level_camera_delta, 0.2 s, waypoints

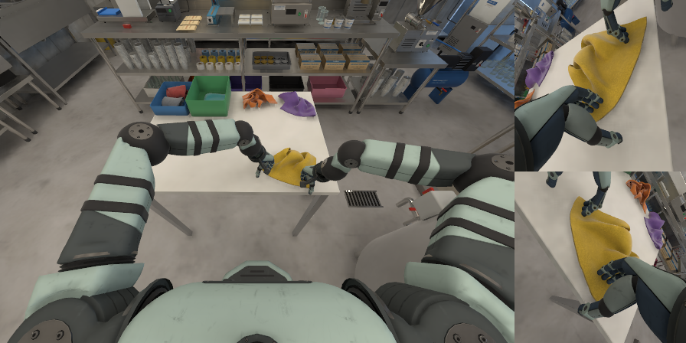R 194 589 331, 3 98 -21, -16 21 97, 60, tips 12 3 104, 18 76 106, 4 75 105, -10 76 102. L 27 588 396, -14 98 -16, -68 -21 -70, 60, tips 12 -3 105, 18 -76 106, 4 -76 105, -11 -76 102. Base. Head 0 56. Camera 1411, 0 83 56, 100 0 0

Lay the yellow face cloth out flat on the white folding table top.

R487502497499497500501t500500500i500500500m500500501r500501500 L480502488500491501500t500500500i499501501m501501501r500500500 B500500500
